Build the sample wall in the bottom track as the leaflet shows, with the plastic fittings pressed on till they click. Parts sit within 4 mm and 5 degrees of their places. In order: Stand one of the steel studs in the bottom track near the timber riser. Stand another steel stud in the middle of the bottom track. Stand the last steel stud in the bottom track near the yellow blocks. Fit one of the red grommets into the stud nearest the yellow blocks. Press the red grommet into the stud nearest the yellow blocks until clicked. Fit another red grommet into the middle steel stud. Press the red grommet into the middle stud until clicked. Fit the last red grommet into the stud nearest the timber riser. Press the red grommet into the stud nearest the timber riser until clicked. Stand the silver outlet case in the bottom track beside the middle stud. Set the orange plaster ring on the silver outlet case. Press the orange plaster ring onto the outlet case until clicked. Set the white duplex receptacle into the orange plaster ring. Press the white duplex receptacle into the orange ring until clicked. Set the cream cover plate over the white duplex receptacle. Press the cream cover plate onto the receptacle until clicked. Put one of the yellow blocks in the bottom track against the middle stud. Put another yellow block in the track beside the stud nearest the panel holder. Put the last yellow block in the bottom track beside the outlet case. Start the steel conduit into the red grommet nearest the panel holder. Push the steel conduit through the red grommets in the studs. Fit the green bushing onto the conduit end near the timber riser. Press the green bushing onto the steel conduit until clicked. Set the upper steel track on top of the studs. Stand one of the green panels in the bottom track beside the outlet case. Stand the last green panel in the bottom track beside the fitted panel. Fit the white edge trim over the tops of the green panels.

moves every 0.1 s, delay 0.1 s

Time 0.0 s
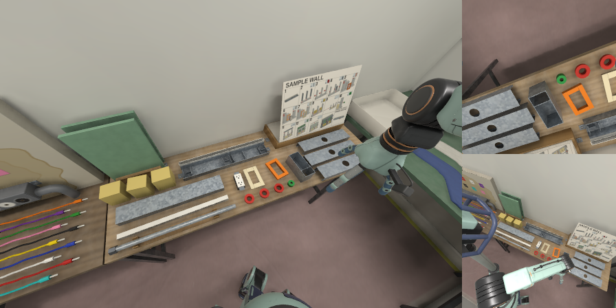C555 R587606306500600501417500556142t500418647i571541647m429541647e556509232 E533555

hold
E490499
E466496
E432492
E400488
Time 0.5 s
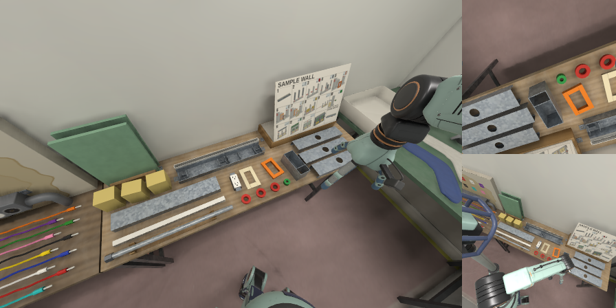C555 R582606313500600501413500549142t500418647i571541647m429541647e557509236 E529555

E380486
E376486
E391487
E421491
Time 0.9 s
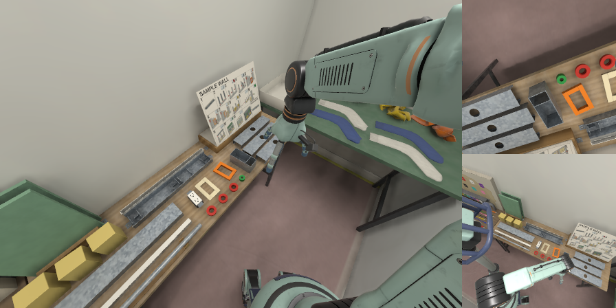C551 R534607342500600501400500502142t500418647i571541647m429541647e549510263 E500551

hold
hold
hold
hold
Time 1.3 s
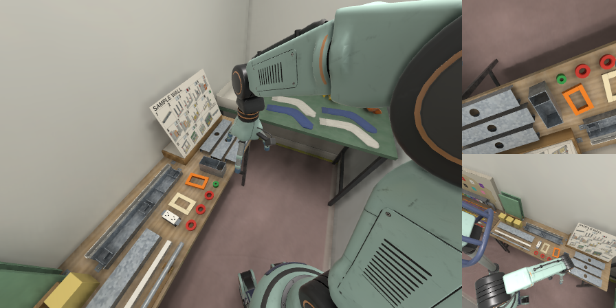C550 R511607347500600501402500481142t500418647i571541647m429541647e542510272 E488550

hold
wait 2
R500497500
R500490501e500491500
R500484502501500500500e499482501
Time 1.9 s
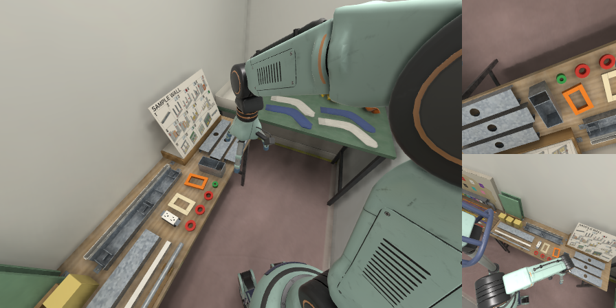C550 R511607347500600500402500481142t500418647i571541647m429541647e542511272 E488550

R499485502e499479502
R500495500499500500500e499487503
R500501498
hold
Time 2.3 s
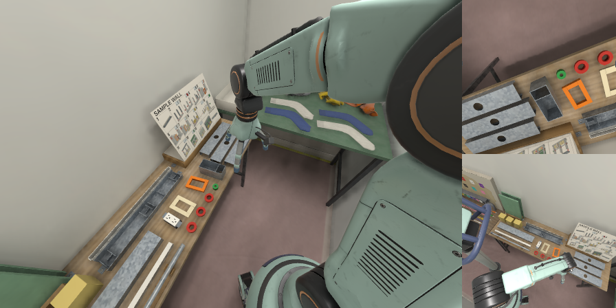C550 R511608347500600501402500481142t500418647i571541647m429541647e541510272 E488550

hold
R500498500500500500500
hold
B501500502
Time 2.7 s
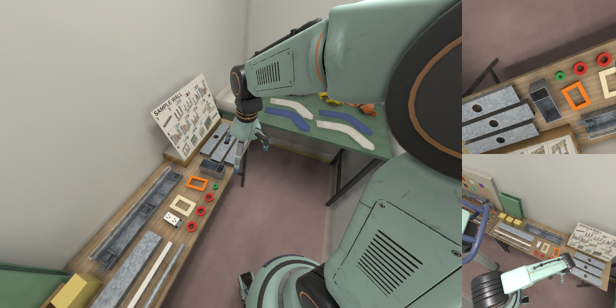C550 R511608347500600500402500481142t500418647i571541647m429541647e541510273 E488550

B502500509
B504499519
B506498530
B508498540
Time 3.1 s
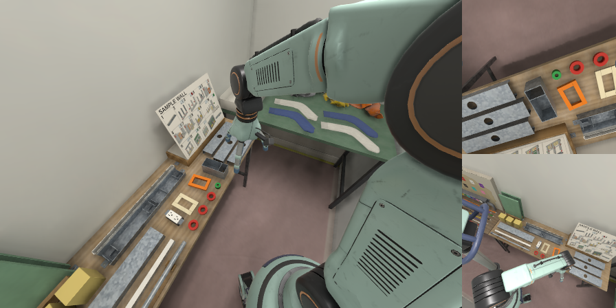C550 R511608347500600501402500481142t500418647i571541647m429541647e541510273 E488550

B510498550
B512498557
R500500500 B513497564
B514497570
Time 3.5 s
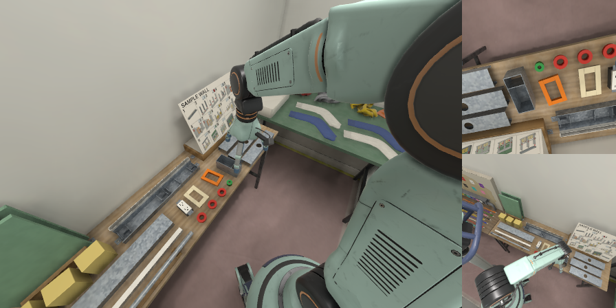C550 R511608347500600501402500481142t500418647i571541647m429541647e542510273 E488550

B515497574
B516497576
B517497579
B517497581
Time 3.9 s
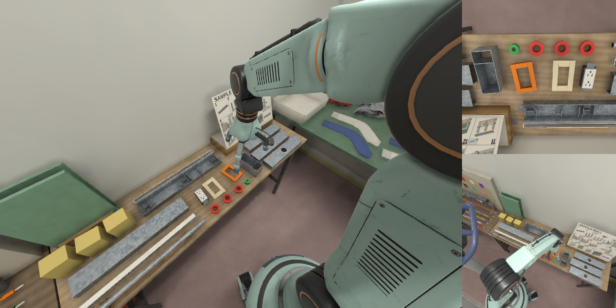C550 R511608347500600501402500481142t500418647i571541647m429541647e542510273 E488550

B516497580
B516497577
B515497574
B514497568
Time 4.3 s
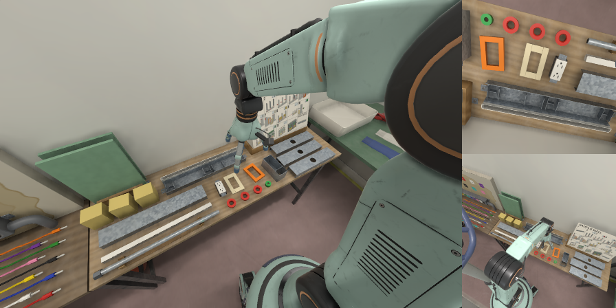C550 R511608347500600501402500481142t500418647i571541647m429541647e541510273 E488550

B513498563
B512498556
B510498547
B507498538
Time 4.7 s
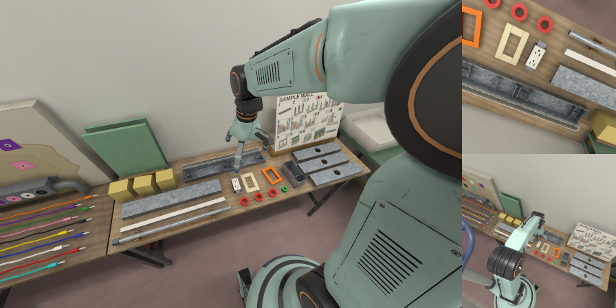C550 R511608347500600500402500481142t500418647i571541647m429541647e541510273 E488550

B505499530
B504499519
B502499509
hold
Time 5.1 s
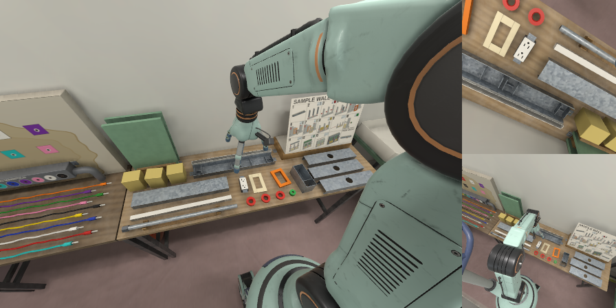C550 R511608347500600500402500481142t500418647i571541647m429541647e541510273 E488550

hold
hold
hold
hold
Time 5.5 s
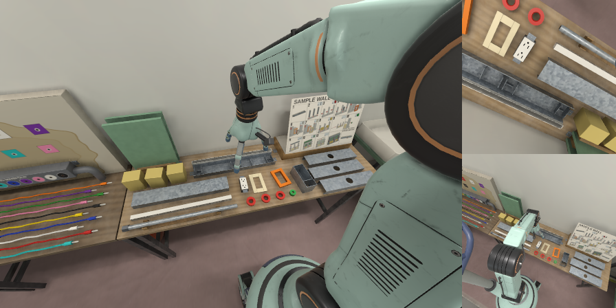C550 R511608347500600501402500481142t500418647i571541647m429541647e541510273 E488550

hold
hold
R506500500500506500500t500509500i492495500m508495500
R513501500500514501500t500512500i490494500m510494500
R523502500500523501500t500511500i490495500m510495500
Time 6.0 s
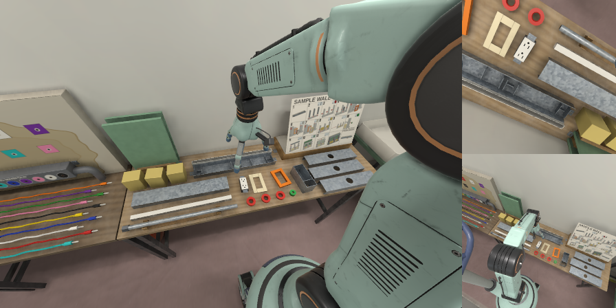C550 R512608347500600500401500485142t500420647i569540647m431540647e541510273 E488550

R530502500499530501500t500508499i491495499m509495499
R534503500499535501500t500506500i491495500m509495500
R537504500499538501500t500505500i491494500m509494500
R537506499499538501500t500506500i496498500m504498500
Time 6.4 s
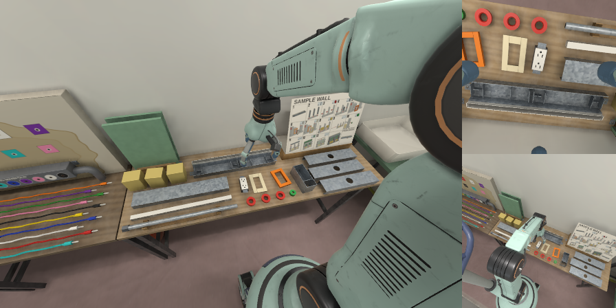C550 R526609347497600500406497534111t500435647i554531647m446531647e545509270 E488550

R536507500499538501500t500507500i496498500m504498500
R537507500498538500500t500504500i499500500m501500500
R536508500498538500500t500508501i484491499m516491499
R535509499498537501500t500501500i498499500m502499500
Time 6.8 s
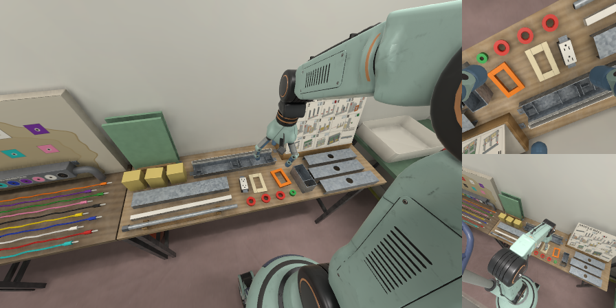C550 R540612347495600500434497575101t500441647i550529647m450529647e547509270 E488550

R536510499497538501500t500502500i496498500m504498500
R536510500497538500500i506503500m494503500
R536512500497538500500
R536513500497538500500
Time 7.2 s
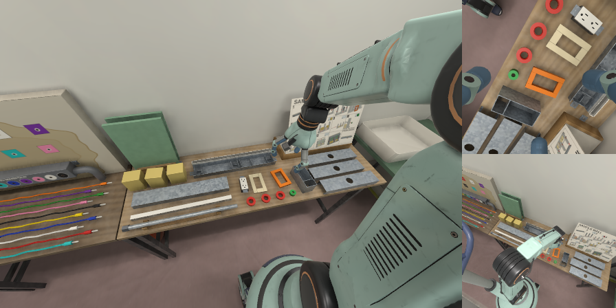C550 R558616346493600499493500600092t500444647i546527647m454527647e551509274 E488550

R535513500497537500500
R536514500497538500500
R536515500497538501500
R536516501497538501500
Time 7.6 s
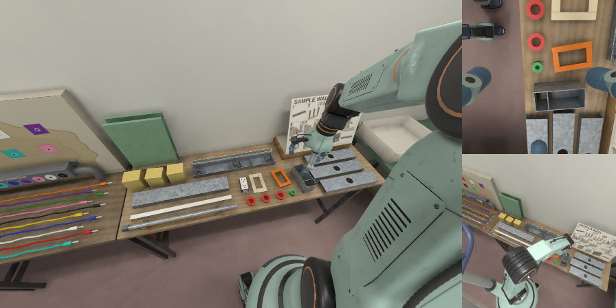C550 R571622346491600499541505591095t500444647i548528647m452528647e554511278 E488550

R536517501496538500500
R536519501496537501500
R537520502497537501500
R538521502497538500500
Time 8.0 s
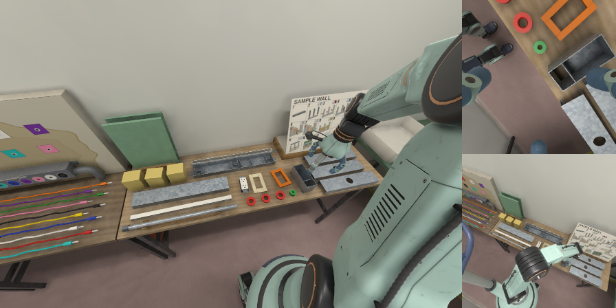C550 R589630346487599499588511547095t500444647i548528647m452528647e565516287 E488550

R538521503496537500500
R539523504496537501500
R541525505497538501500
R543527505497538501500
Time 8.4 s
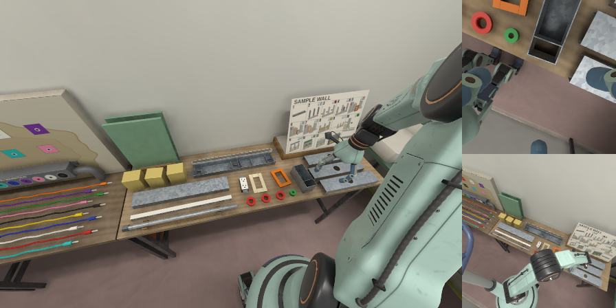C550 R606640348486599501599514492095t500444647i548528647m452528647e576523295 E488550

R544528505497538501500
R544529507498537500500
R545531508499538500500
R548533509499538500500
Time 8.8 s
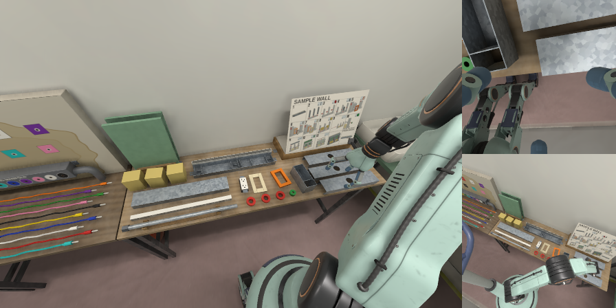C550 R623651350485599505582515445095t500444647i548528647m452528647e587531300 E488550

R549533510500537500500
R546532510500534500500
R541528509501529500500
R532522507501522499500
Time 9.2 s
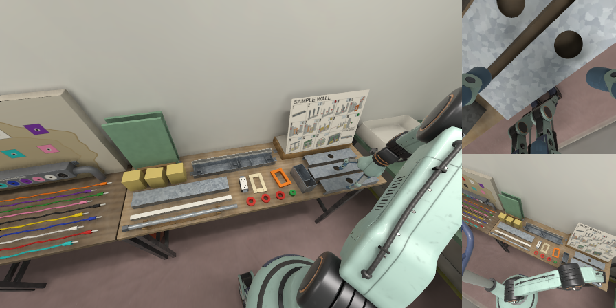C550 R646667354488599512535515408095t500444647i548528647m452528647e605549305 E488550

R521514505501514499500
R510506503501507499500
hold
hold
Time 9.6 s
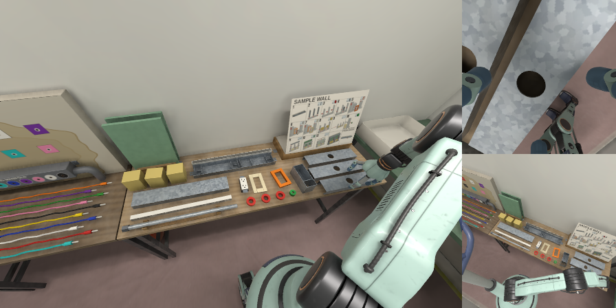C550 R654672356491598515518516403095t500444647i548528647m452528647e608554306 E488550

R500500500
R500502500
R500507499
R499513498
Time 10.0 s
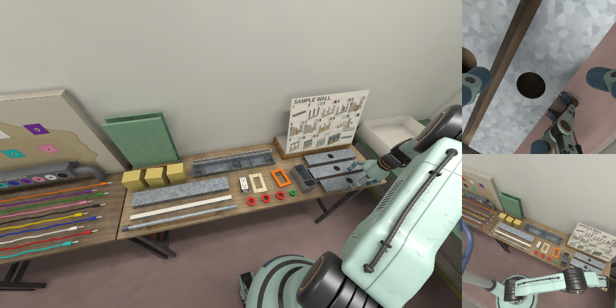C550 R654672356491598515518516403095t500444647i548528647m452528647e608554306 E488550

R500517499
R500518500
R500516500
R500514500
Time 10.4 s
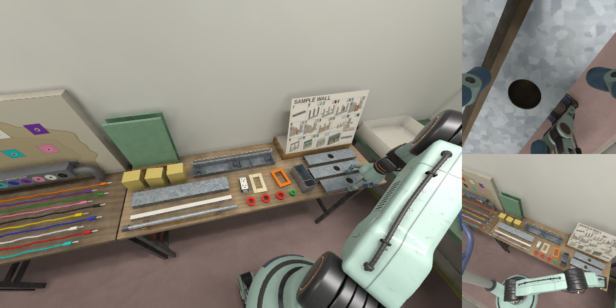C550 R654680355491598515518516403095t500444647i548528647m452528647e610559307 E488550

R500510500
R500507500i495497500m505497500
R500504500500501500500i490494500m510494500
R500502500i490494500m510494500
